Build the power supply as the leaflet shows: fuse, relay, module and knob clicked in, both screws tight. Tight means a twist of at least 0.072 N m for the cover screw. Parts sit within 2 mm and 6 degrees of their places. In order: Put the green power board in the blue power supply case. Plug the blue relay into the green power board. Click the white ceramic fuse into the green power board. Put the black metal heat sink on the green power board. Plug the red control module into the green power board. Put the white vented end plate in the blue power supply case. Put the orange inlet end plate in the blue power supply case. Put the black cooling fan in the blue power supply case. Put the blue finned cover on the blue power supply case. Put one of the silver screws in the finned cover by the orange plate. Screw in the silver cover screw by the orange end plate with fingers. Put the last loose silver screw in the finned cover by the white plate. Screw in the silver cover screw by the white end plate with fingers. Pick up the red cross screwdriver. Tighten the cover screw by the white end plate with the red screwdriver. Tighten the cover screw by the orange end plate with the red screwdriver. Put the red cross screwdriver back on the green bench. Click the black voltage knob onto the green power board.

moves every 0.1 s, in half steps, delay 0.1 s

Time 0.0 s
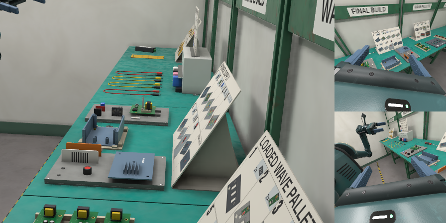C515 R354542546534510594594508466110e305606499 L389522648586517452449527418110e325575713

hold
B504501500
B513504500
B525508499
B538512498
B549515498
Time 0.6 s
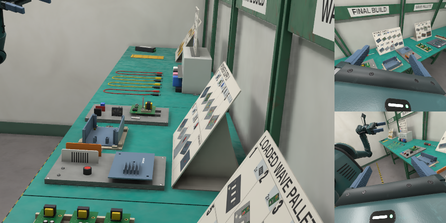C515 R360542548534510594593508465110e310606501 L396522650586517452449527418110e330575715

B557517498
B561519498
B562519498
B561519498
B556517498
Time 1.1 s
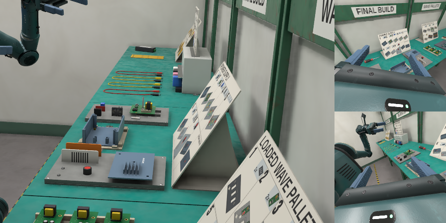C515 R390542556534510593593508465110e338606510 L427522658586517451448527419110e360575723

B549515499
B539512499
B528509499
B515505499
hold
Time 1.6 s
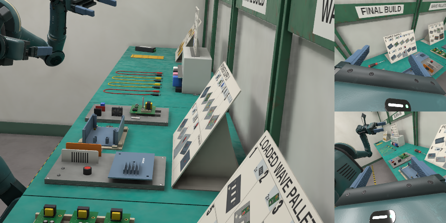C515 R412543562535510593593508464110e362606516 L449522664585517451448527419110e384575730

hold
hold
hold
hold
hold
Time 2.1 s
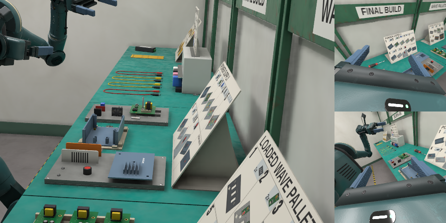C515 R412542562535510593593508464110e362606517 L449522664585517451448527419110e385575730

R514510509495502510460 L510520505504506504460
R533524519490506522460 L524544511509516510460
R555546531481512539460 L544576519519526518460
R569566537475518550460 L557598524524534524460
R573582533469526552460e529452449 L562612527527538527460e502504496
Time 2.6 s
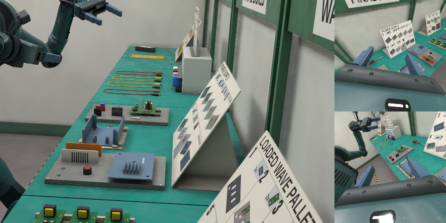C515 R420549567536526589588522458088e364602512 L455534667576530442435528430084e382577731

R571590525466532549460e537454461 L564616529527538527466e520500490
R563596513465538545460e535460471 L562616527527538527500e536494483
R558600499464544541460e532466482 L562616527528538525500e549488477
R550602481463548534500e526478490 L561616526528538525500e560484468
R547604466462550526500 L561616526528536525500e566482459
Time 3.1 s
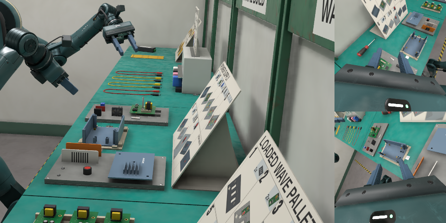C515 R437573572542566562556535425043e373591503 L471564674541560432409521464045e388577728

R539604448461554519500 L560618527526534525500
R534600434461554514500 L558618526524534524500
R525588423463552507500 L553612522524530521500
R517574423466546501500 L544600519520524517500
R509550438475534499500 L529576514515516511500
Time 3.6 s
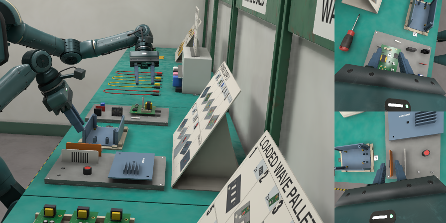C515 R446599556551585514511510401025e374590502 L485594680505579439400504496045e407570714

R503530459485520498500 L515548508510508505500
R501512480 L507522505
R500504494
R500500500499500499500 L501502501
hold
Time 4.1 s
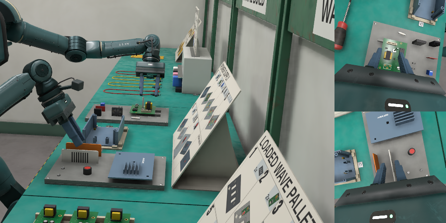C515 R447604549553585500499500400025e370590500 L487603682499582442400500502045e414566707

R500500500500500500500
hold
hold
L501510501501500501490
L504522502
L504536502
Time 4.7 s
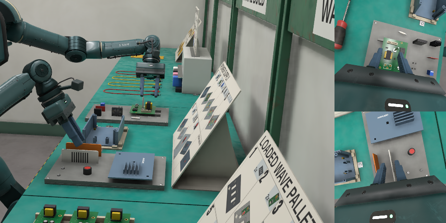C515 R447604549553585499499500400025e370590500 L488604682498582443400499502038e414566707

L503546500
L500538500
L500520500
hold
L500502500
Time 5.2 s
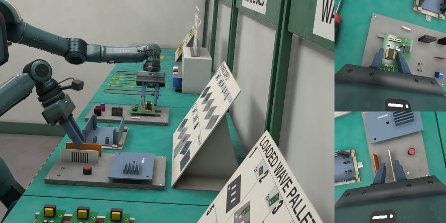C515 R447604549553585499499500400025e370590500 L488612682498582443400499502035e414568705

L500500500500500500464
hold
hold
L500500500
hold
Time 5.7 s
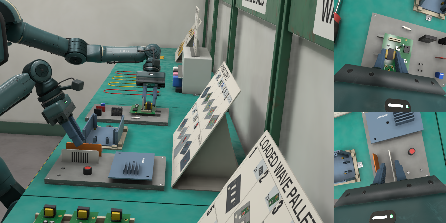C515 R447604549553585499499500400025e370590500 L488612682498582443400499502025e414568705

hold
L497480494
L492456485
L481434455
L468428423e482522510
R500500500 L457434399e484530501
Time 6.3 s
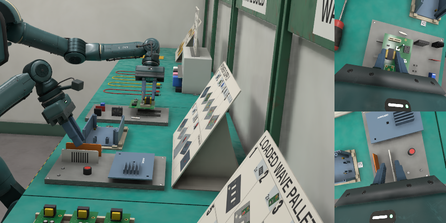C515 R447604549553585499499500400025e370590500 L487604678499582443400500502025e413568708

L452450390
L449464384
L449474381
L449482379
L449490379e505526458
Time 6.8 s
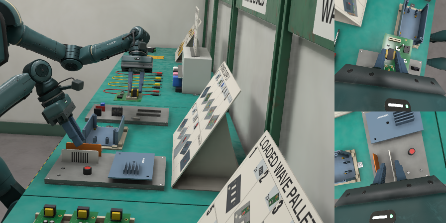C515 R447604549553585499499500400025e371590500 L475592650499583444400500502025e411575705

L449502379499500501500e504530451
L451514383e503530449
L457532396497500500500
L465544413
L477546448
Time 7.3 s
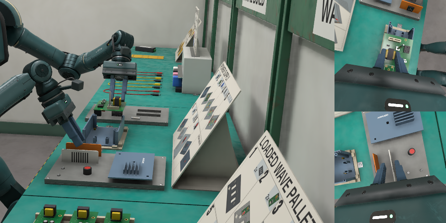C515 R447604549553585499499500400025e371590500 L463595619499582443400500502025e412582693

L490534477
L497520494
hold
hold
hold
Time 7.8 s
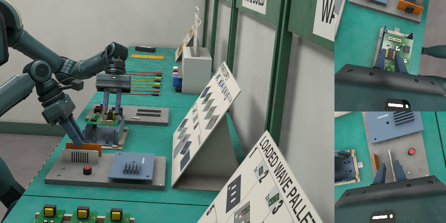C515 R447604549553585499499500400025e371590500 L460603611499582443400500502025e410586690

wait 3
L501508501
L503520500501500499500
L503534500
L501540499
L500536500
L500526500
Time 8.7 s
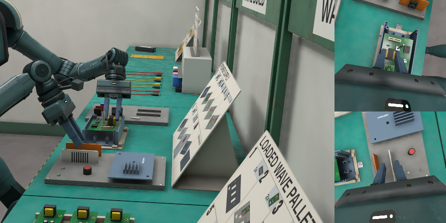C515 R447604549553585499499500400025e371590500 L461609611499582443400500502025e409588690

L500518500
L500514500
L500514500
L500514500
hold
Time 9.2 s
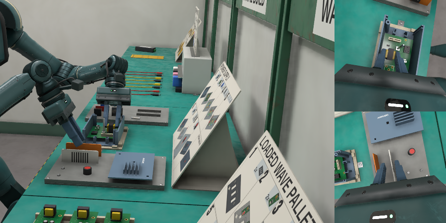C515 R447604549553585499499500400025e371590500 L461614611499583444400500502025e407590690

L500504500
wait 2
L500502500
L500500500500500500514
L500500500500500500504
hold
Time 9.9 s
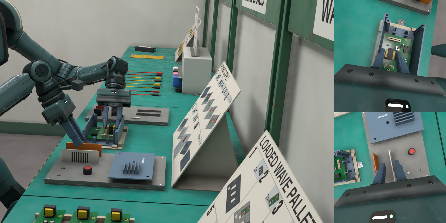C515 R447604549553585499499500400025e370590500 L460615611498583444400499502037e407590690

hold
hold
hold
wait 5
L497500500
hold
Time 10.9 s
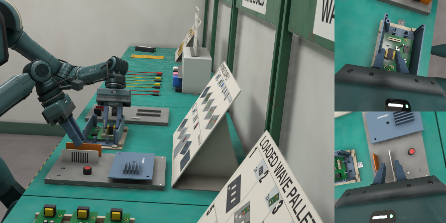C515 R447604549553585499499500400025e371590500 L461615611499582443400500502029e407590690

hold
hold
L501480504500496500500e500500500
L499458511500488500500
L493444531501466499500
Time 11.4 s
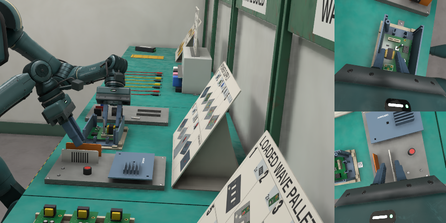C515 R447604549553585499499500400025e371590500 L461612612500582443400500500029e407590690

L489446553503444500506
L487456566501432501500
L487468566503430503500e465512542
L488478565503428503500e466514531
L488482565503428503500e470512524
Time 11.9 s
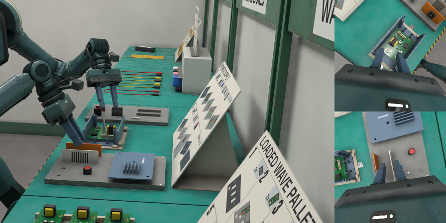C515 R447604549553585499499500400025e370590500 L457600626528584453414500449035e401591701

L487486566501428501500
L487488566503428503500
L488490565501428504500e496488525
L488494565501428504500e508466539
L488496565501428504500e515454543
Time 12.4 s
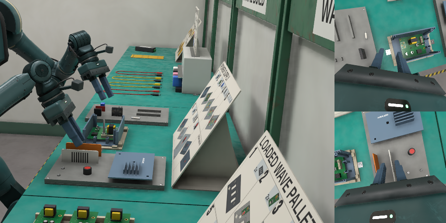C515 R447604549553585499499500400025e370590500 L454597643549585480462501407035e395592707

L487496566501428504500e517450536
L488498567500428503500e517450531
L487502566500428503500e517452525
L487504566500428503500e517452522
L488504565498428504500e516452521
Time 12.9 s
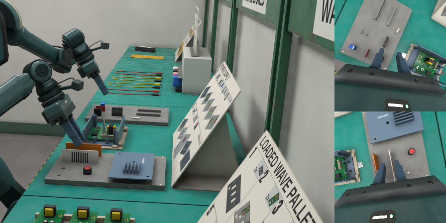C515 R447604549553585499499500400025e370590500 L450596662548586517532501405035e399577718

L490506566498428504500e517438525
L488508567498428504500e514426530
L487510566500428503500e510426529
L487514566497426503500e505440520
L487518566497426503500e498458518
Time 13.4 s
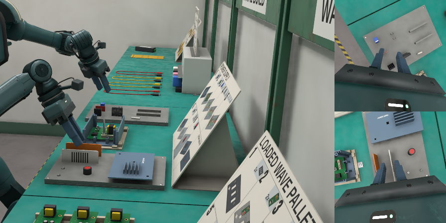C515 R447604549553585499499500400025e370590500 L447598678530587540579501439035e402564724

L488524565499428501500e492472518
L487532560499434501500e489474518
L489540553497442500500e489470518
L494540535497460500500e494480511
L496534517500480500500e498492504
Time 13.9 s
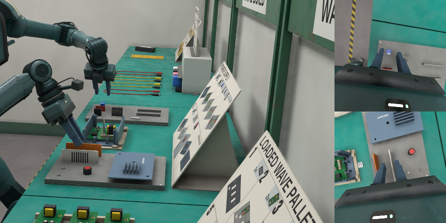C515 R447604549553585499499500400025e370590500 L443606693503588548600500494035e400555728

L498520504500494500500e500500500
Le499502501
hold
hold
hold
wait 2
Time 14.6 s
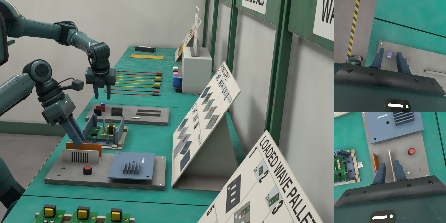C515 R447604549553585499499500400025e371590500 L443609695500588548600500499035e400554729

L501510501500500500490
L501520501499500499500
L501524501
L500522500
L500518500
L500512500
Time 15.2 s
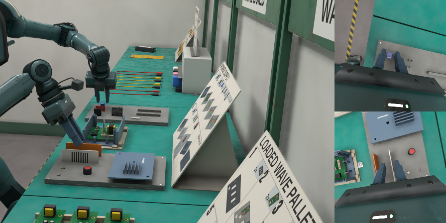C515 R447604549553585499499500400025e371590500 L443614695501588547600500499025e399555729

L500506500
hold
hold
L500500500500500500475
hold
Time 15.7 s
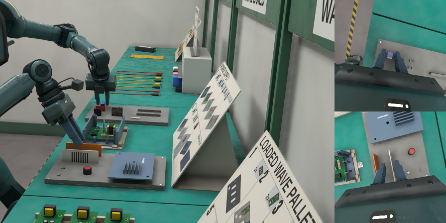C515 R447604549553585499499500400025e371590500 L443616695501588547600500499025e399556729

hold
hold
hold
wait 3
L502478496500504500500
L501456489501512499500
